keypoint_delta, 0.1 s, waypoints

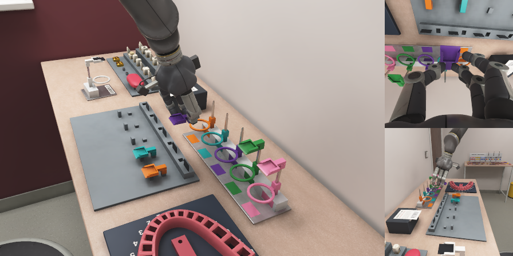R 10 447 736, 28 94 19, -45 -5 89, 9, tips 0 -19 177, 30 38 178, 0 14 179, -30 38 178. Base. Camera 1463, 2 56 83, 100 -4 0

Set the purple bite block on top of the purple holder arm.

R584471462499499509507500493t500506498i500500500m500490496r500500500 B500500500
